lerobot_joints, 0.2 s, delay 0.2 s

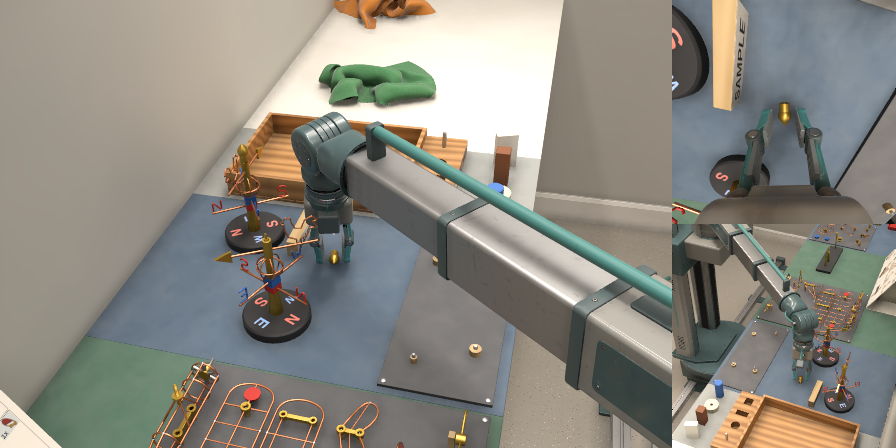R joints 40 86 172 172 -5 -79 -145, 677 -546 20, 4 -14 -99, -96 -27 0, 29. Torso joints 618. Base. Camera 365 333 784, 26 -75 -61, -96 -29 -5
{"j1.pos": 39.8, "j2.pos": 85.9, "j3.pos": 172.4, "j4.pos": 172.4, "j5.pos": -4.8, "j6.pos": -78.9, "j7.pos": -144.8, "grip.pos": 30, "t1.pos": 617.8, "forward.pos": 0.0, "left.pos": 0.0, "turn_left.pos": 0.0}

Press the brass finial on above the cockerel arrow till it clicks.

{"j1.pos": 39.8, "j2.pos": 85.4, "j3.pos": 172.6, "j4.pos": 172.6, "j5.pos": -4.8, "j6.pos": -78.3, "j7.pos": -144.7, "grip.pos": 30, "t1.pos": 617.9, "forward.pos": 0.0, "left.pos": -0.2, "turn_left.pos": 0.0}
